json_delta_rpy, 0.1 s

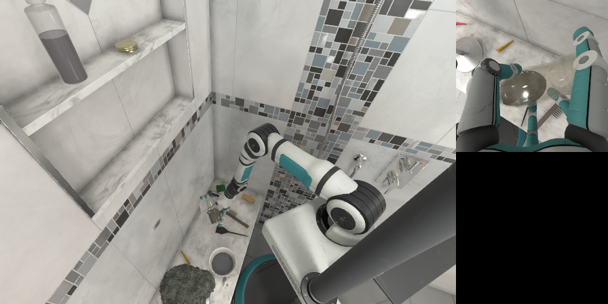R 518 249 230, 6 55 -84, 28 -81 -51, 67, tips 0 -41 146, 96 -31 141, 22 32 146, -24 36 146, -89 -29 145. Camera -66 466 1400, 61 -30 -74, -41 -91 3

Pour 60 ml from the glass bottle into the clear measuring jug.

{"arm": {"position": {"x": 0.1, "y": -0.9, "z": -6.4}, "rotation": {"roll": -0.6, "pitch": 0.6, "yaw": -0.7}, "grip": 0.33}}
